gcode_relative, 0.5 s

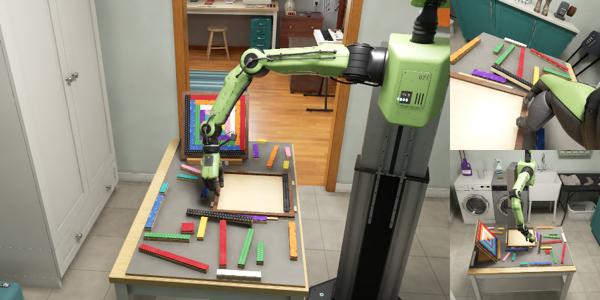R 204 -583 78, -20 19 -96, 98 7 -19, 18, tips 15 24 125, 15 71 126, 6 44 74, -10 40 66. Base. Camera 1431 -95 946, -82 -31 -47, -36 93 0

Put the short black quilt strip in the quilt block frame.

G91 G1 X-0.3 Y0.4 Z-0.1 A0.0 B0.0 C0.0 S18.1
M100 (base) 34.9 1.9 6.6
